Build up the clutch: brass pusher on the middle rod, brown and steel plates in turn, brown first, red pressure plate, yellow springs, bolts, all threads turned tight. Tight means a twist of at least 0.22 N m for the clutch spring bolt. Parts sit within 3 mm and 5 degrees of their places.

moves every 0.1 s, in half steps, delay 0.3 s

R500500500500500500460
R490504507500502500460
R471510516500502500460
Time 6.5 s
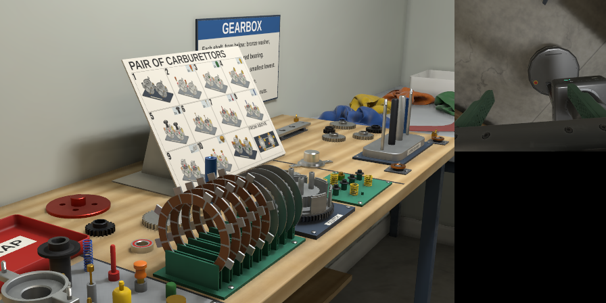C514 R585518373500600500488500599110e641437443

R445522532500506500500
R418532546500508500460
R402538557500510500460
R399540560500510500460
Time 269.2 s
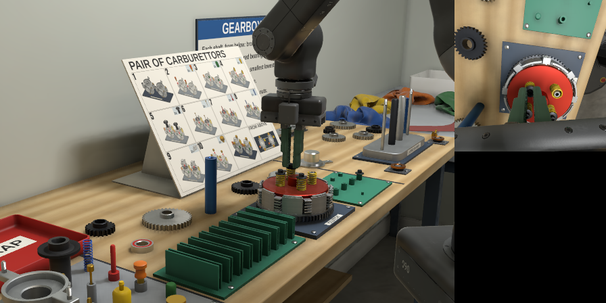C514 R527582522500600500589500454008e557448476

R504498499500620500500
R504498499500620500500
R503498497500616500500
R503498497500580500500
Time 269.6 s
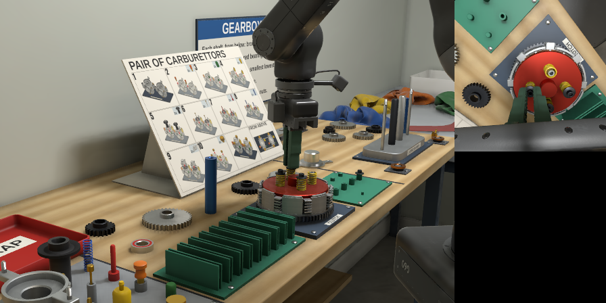C514 R527582522500600500520500402008e557448476

hold
R502498499499506498500
hold
hold
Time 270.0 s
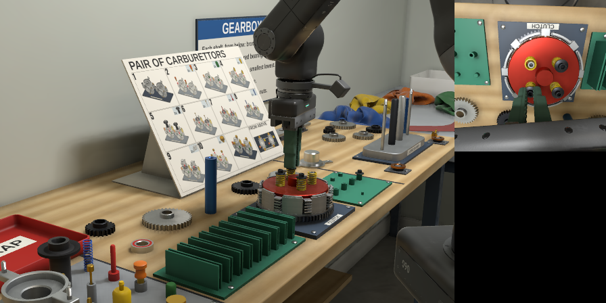C514 R527582522499600500453500412009e557448476

R502498499502500501511
hold
hold
hold
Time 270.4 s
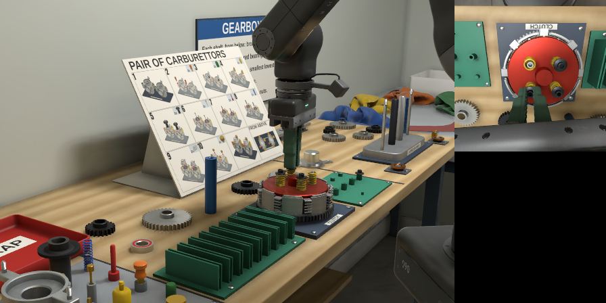C514 R527582522500600499452500412009e557449476

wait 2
R501498498
R501474498500486500500
R504446501500466500500
R525450522500440500500
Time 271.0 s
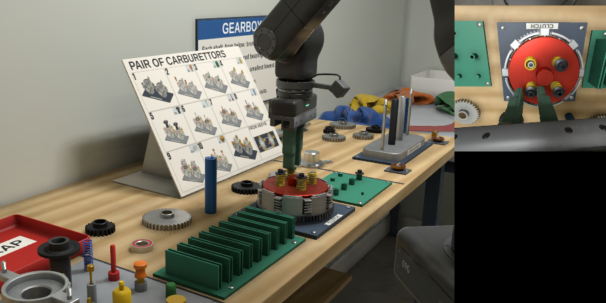C514 R527581523500600500452500412020e557448476

R549474548500414500500
R565492567500402500500
R570498570500398500500
R570500570501398498500
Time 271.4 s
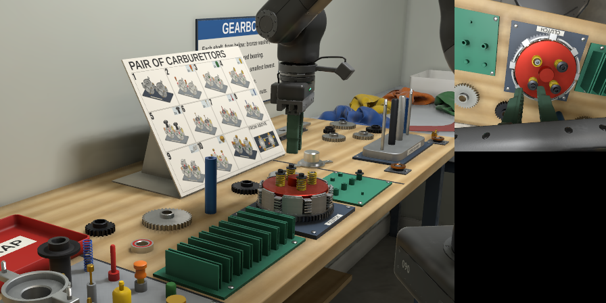C514 R529574524500600500476500403020e563446473

R570500570501398498500
R570502570500398500500
R567506568500398500500
R564522563502398499500
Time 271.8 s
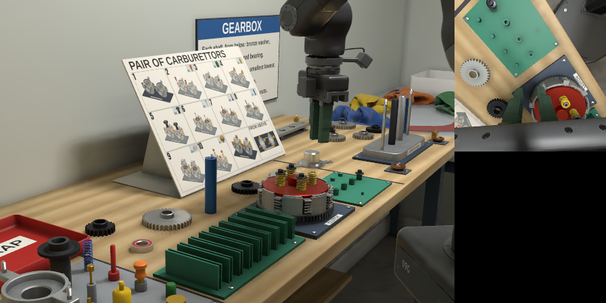C514 R544573540500600500548500412020e568447481

R558542558502398499500
R553556556502400499500
R550560550502404499500
R537552535501428498500
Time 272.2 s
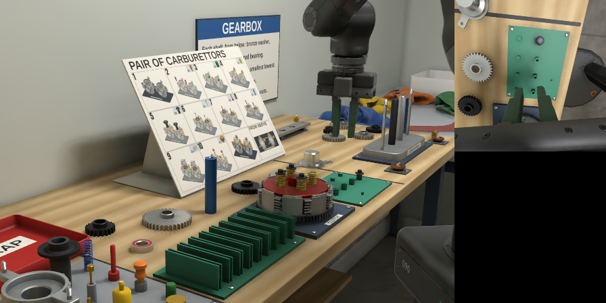C514 R558575555500600500595500470020e571450491

R522540519501458498500
R509526508500482500500
R502514501500494500500
hold
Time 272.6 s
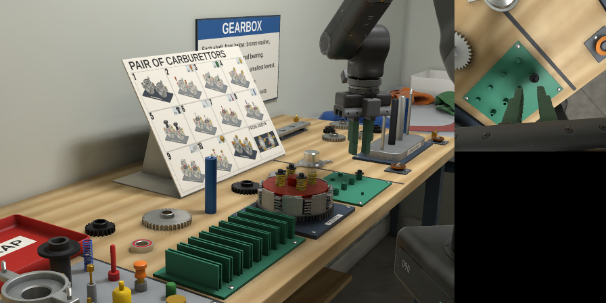C514 R568586565500600500595500531020e573458505

hold
hold
hold
hold
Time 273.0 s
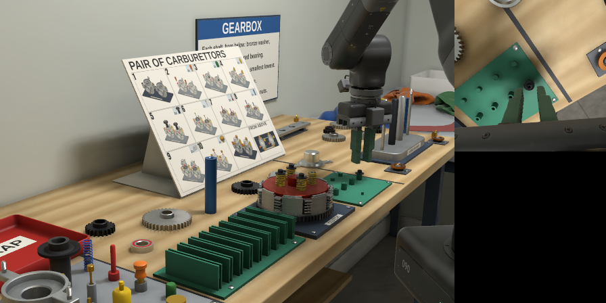C514 R570591567500600500590500543020e572460509

hold
R498498499
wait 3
R499504498
R499510498
R499520498
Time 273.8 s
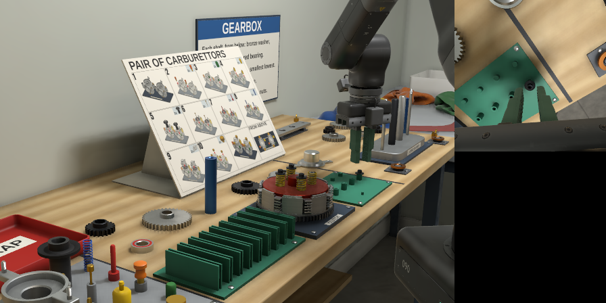C514 R570591567500600500590500543020e572460509

R499526498
R499522498
R499512498
hold
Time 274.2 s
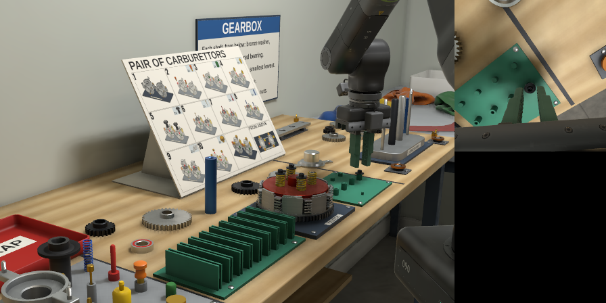C514 R570595567500600500590500543020e572462510

hold
R499500498500500500480
hold
hold
hold
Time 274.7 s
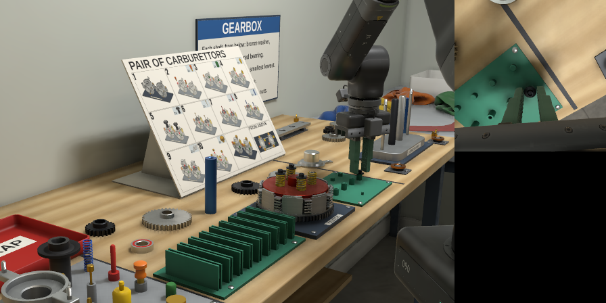C514 R570597567500600500590500543020e571463512

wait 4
R499482496
R495462491500496500500
R480446466500484500500
R463442442500468500500
